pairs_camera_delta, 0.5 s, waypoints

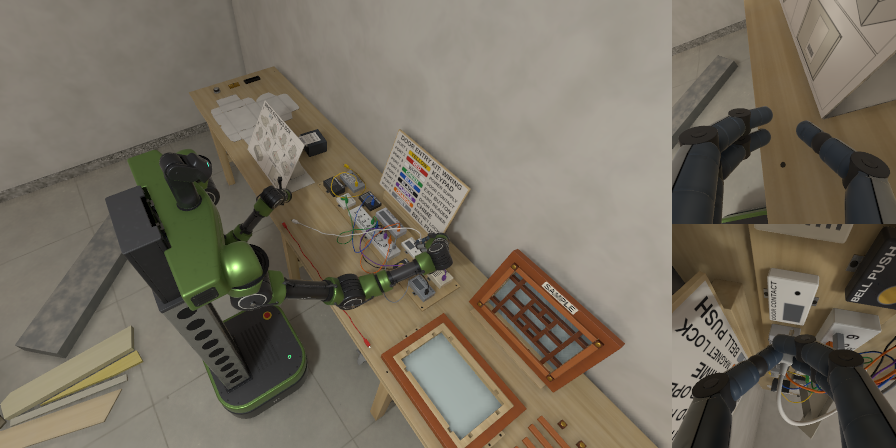R 357 74 1521, -27 1 96, -75 63 -22, 0, tips 0 -9 145, 12 -1 143, -12 12 147. L -292 -140 1748, -41 -12 90, 91 -4 41, 22, tips 0 20 146, 12 -19 146, -12 -19 147. Base. Camera 1360, 0 -62 -79

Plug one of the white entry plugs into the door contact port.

R: position x=-2 y=+3 z=+5 rotation rx=+0.5 ry=+0.4 rz=-0.3 thumb thumb_x=+0 thumb_y=+7 thumb_z=-3 index index_x=+0 index_y=+0 index_z=+0 middle middle_x=+0 middle_y=-17 middle_z=-8 | L: position x=+0 y=+0 z=+0 grip=-1 thumb thumb_x=+0 thumb_y=+0 thumb_z=+0 index index_x=+0 index_y=+0 index_z=+0 middle middle_x=+0 middle_y=+0 middle_z=+0 | base forward=+0 left=+0 turn_left=+0.0
